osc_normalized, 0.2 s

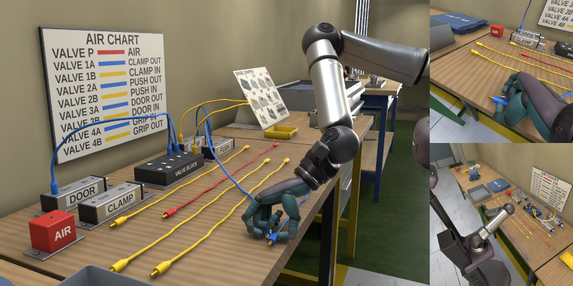R 391 447 2, -5 47 -88, 99 12 1, 15, tips 17 26 106, 17 68 107, 6 43 73, -10 40 66, -21 39 60. Base. Camera 167 1091 366, 45 -86 -24, -89 -46 -2

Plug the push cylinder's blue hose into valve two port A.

[0.000, 0.000, 0.000, 0.000, 0.000, 0.000, 0.70, -0.002, 0.007, -0.003, 0.000, 0.000, 0.000, 0.000, 0.000, 0.000, 0.001, 0.006, 0.000, 0.000, 0.000, 0.000, 0.000, 0.000, 0.000]
